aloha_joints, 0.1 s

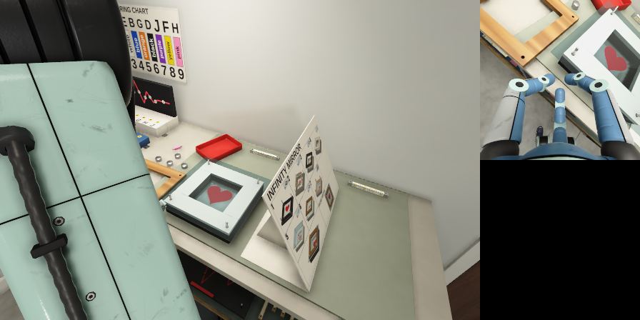R joints -37 18 139 58 -42 77, 413 170 927, 73 -9 -67, -22 -97 -11, 19, tips 0 -18 146, 15 9 146, -15 9 146. Torso joints 255. Base. Camera -11 -26 1445, 79 -7 -61, -7 -100 3
[-0.642, 0.321, 2.430, 1.012, -0.732, 1.348, 0.14, 0.000, -0.018, 0.146, 0.015, 0.009, 0.146, -0.015, 0.009, 0.146, 0.255, 0.000, 0.000, 0.000]

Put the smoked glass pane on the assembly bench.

[-0.717, 0.377, 2.445, 1.174, -0.934, 1.631, 0.14, 0.000, -0.018, 0.146, 0.015, 0.009, 0.146, -0.016, 0.009, 0.146, 0.255, 0.000, 0.000, 0.000]
